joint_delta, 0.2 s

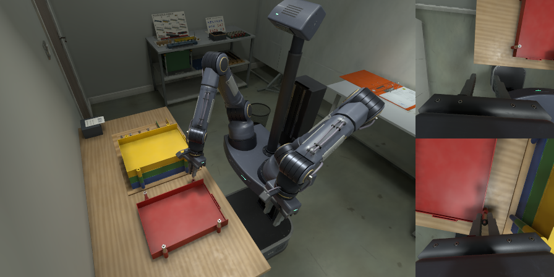R joints -36 36 -13 117 -26 28 31, 406 -51 104, 17 5 -98, 28 -96 0, 13. L joints -4 -15 -22 114 -24 68 -13, 301 381 281, 14 0 -99, -1 -100 0, 40. Torso joints 485. Base. Camera 680 663 977, -34 -68 -65, -90 44 0

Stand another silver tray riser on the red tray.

R500518494504495477507487 B500500500
